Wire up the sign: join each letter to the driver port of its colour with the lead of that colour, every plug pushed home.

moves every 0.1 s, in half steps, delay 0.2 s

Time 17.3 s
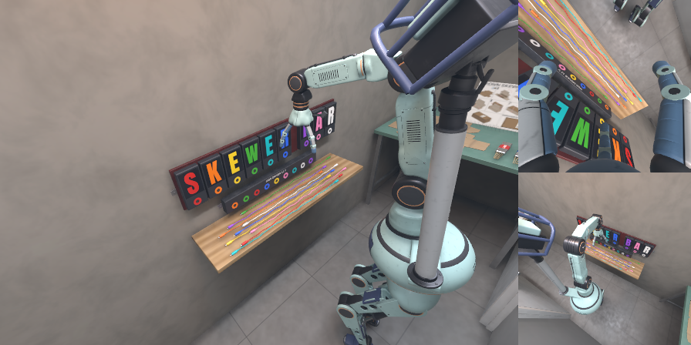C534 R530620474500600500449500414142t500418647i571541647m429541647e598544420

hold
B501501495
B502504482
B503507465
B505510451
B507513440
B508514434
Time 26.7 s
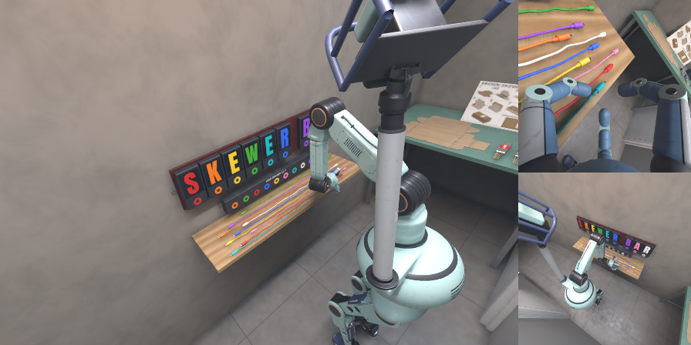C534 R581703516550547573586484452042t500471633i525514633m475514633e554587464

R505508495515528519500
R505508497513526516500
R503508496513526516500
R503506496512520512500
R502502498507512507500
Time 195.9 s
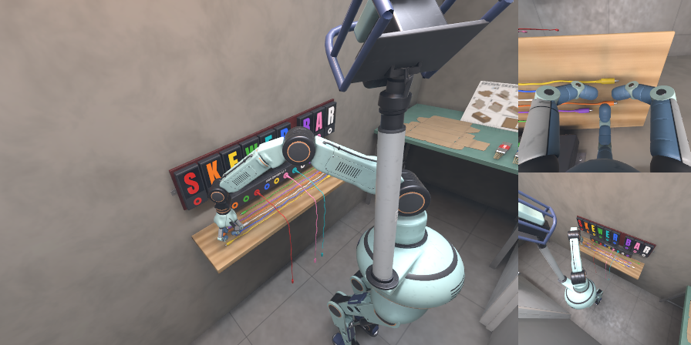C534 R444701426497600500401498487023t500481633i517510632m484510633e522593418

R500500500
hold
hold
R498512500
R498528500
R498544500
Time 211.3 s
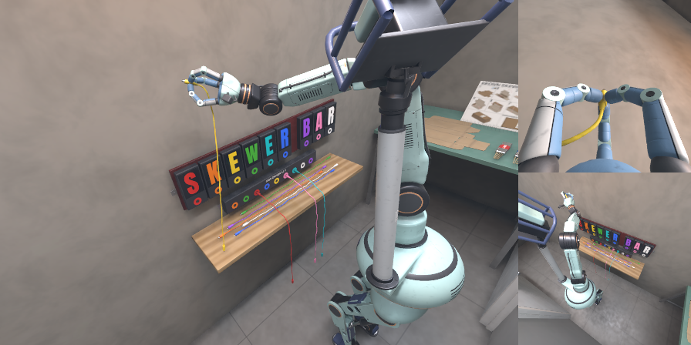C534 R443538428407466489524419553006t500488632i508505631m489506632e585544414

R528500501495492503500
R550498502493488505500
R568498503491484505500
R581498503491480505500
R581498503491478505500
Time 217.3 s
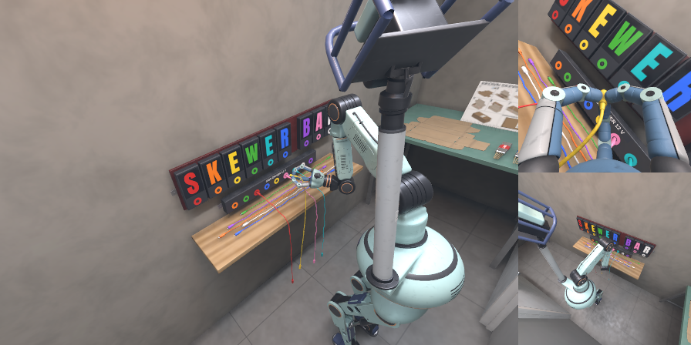C534 R520669485405489528530477593006t500488632i508504631m489506632e573590477

R487548526503532480500t499522480
R487548528505532481500t499522480
R487550528507532481500t499522480
R485552528509532481500t499522480
R485552530509530481500t498522480
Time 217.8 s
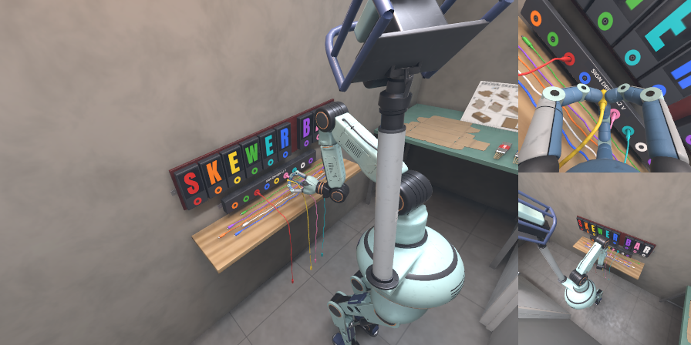C534 R517683493416504555551468580006t500488632i508504631m489506632e560595474

R485550532511530484500t498522480
R483546532511528486500t498522480
R476534533508522491500t498522480
R474520534505514495500t498522480
R479510529503508496500t498522480
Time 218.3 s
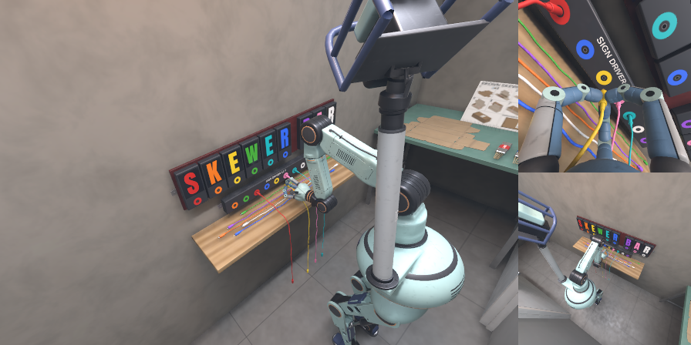C534 R514697502435509575564452561006t500488632i508504631m489506632e545605468

R485504520t498522480
R490500509t498522480
Rt498522480
Rt498522480
Rt498522480i474486471
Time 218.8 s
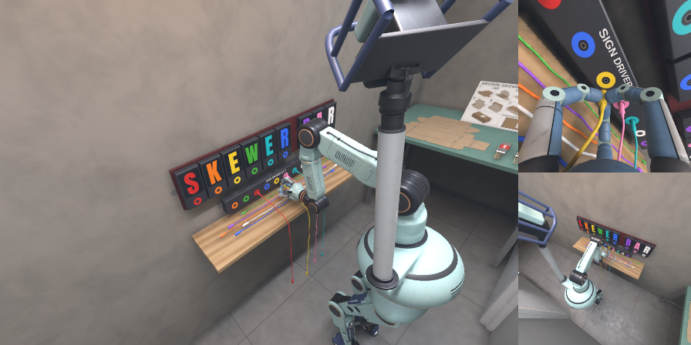C534 R509699507439508579566450556006t500488632i508504631m489506632e542607466

Rt498522480
Rt498522480
Rt498522480
Rt498522480
Rt498522480
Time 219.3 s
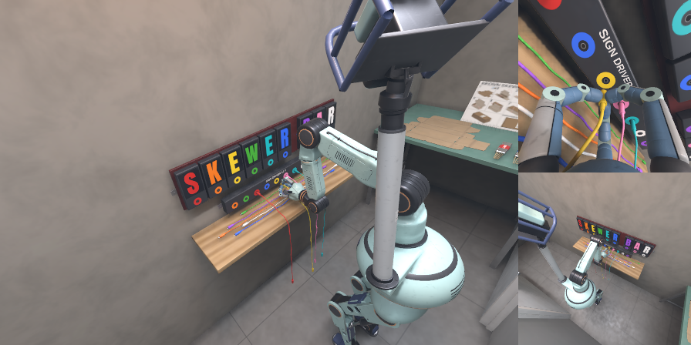C534 R509699507439508579566450556006t500488632i508504631m489506632e542607466

Rt498522480
Rt498522480
Rt498522480
Rt498522480
Rt498522480
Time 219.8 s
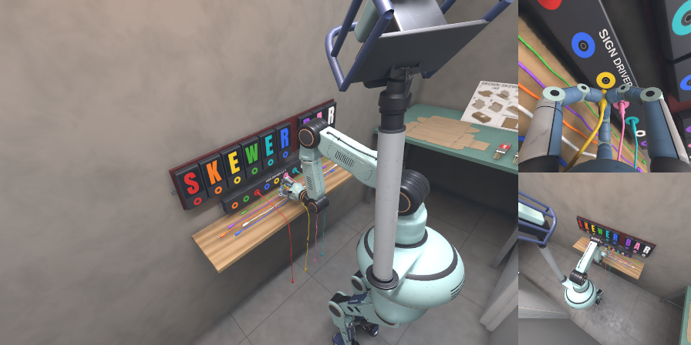C534 R509699507439508579566450556006t500488632i508504631m489506632e542607466

Rt498522480
Rt498522480
Rt498522480
Rt498522480
Rt498522479i475486471
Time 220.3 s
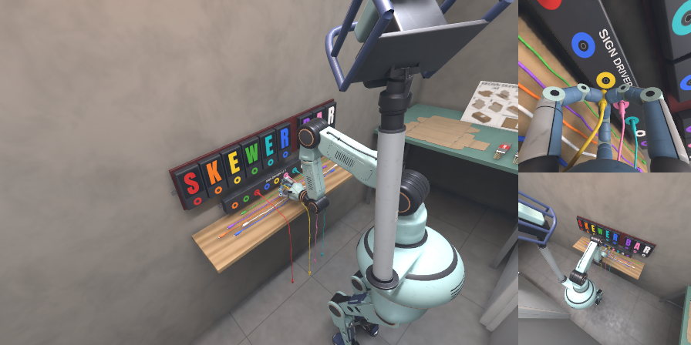C534 R509699507439508579566450556006t500488632i508504631m489506632e542607466

Rt498522479
Rt498522480
Rt498522479
Rt498522480
Rt498522480
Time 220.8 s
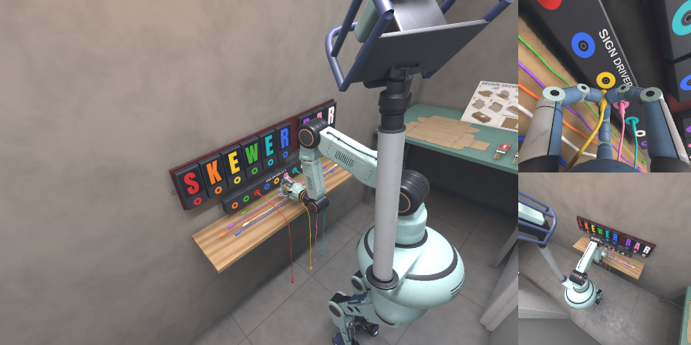C534 R509699507439508579566450556006t500488632i508504631m489506632e542607466

Rt498522480
Rt498522480i475486472
Rt498522480
Rt498522480
Rt498522479
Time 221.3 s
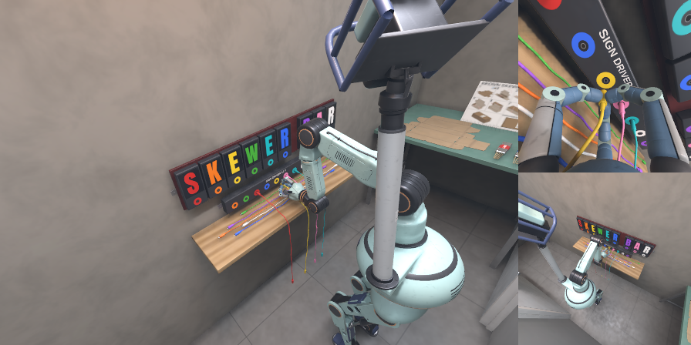C534 R509699507439508579566450556006t500488632i508504631m489506632e542607466

Rt498522479
Rt498522479
Rt498522479
Rt498522479
R497500504t498522479
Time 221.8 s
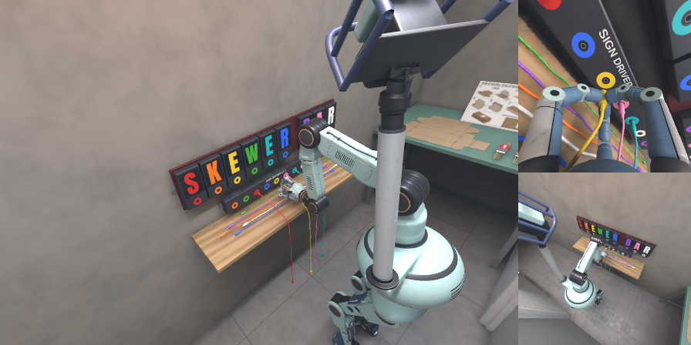C534 R509699507439508579566450556006t500488632i508504631m489506632e542607466

R492500511502498502500t498522479m529482461
R487498516t498522479
R484500522502500502500t498522479
R480500525504500503500t498522479
R482500523t498522479
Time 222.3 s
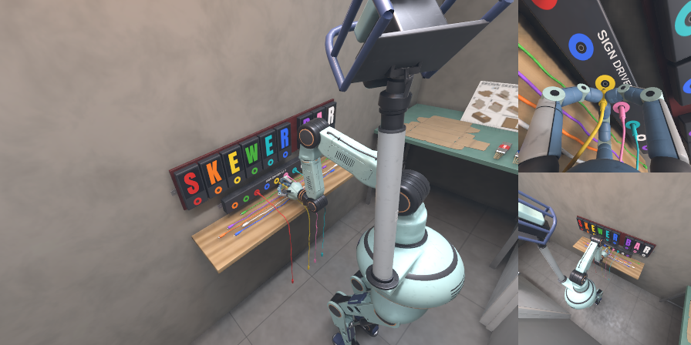C534 R507698510438507578566450557006t500488632i508504631m489506632e542607466

R485498520t498522479
R485498520t498522479m529482462
R482500521t498522479m529482463
R482500521t498522480m529482464
R485500518i472484466m529484467
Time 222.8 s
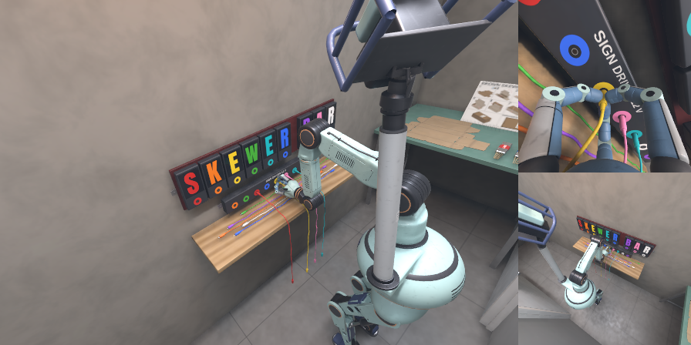C534 R504698514438505578566450556006t500488631i508505631m489506632e542608467

hold
R487500518
hold
hold
hold
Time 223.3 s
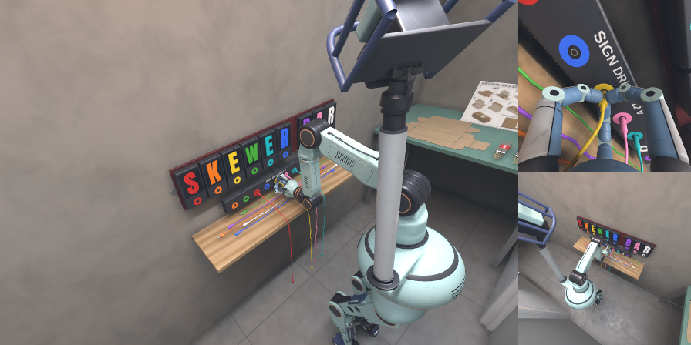C534 R504698514438506578566450556007t500488631i508505631m489506631e542607467

hold
hold
hold
hold
hold
